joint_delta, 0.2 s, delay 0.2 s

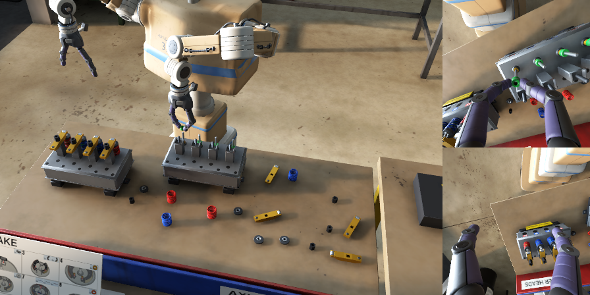R joints 143 43 -116 118 -84 37 69, 324 -307 299, 0 0 -100, 0 100 0, 126, tips 0 -74 146, 0 74 147. L joints 119 11 -107 119 -66 18 104, 302 112 178, 0 0 -100, 7 100 0, 11, tips 0 13 146, 0 -14 146. Torso joints 505. Base. Camera 1243 768 1142, -64 -34 -68, -48 88 1

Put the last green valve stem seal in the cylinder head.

Rt500500500i500500500 L487498492499503484497489t500492497i500512495 B500500500
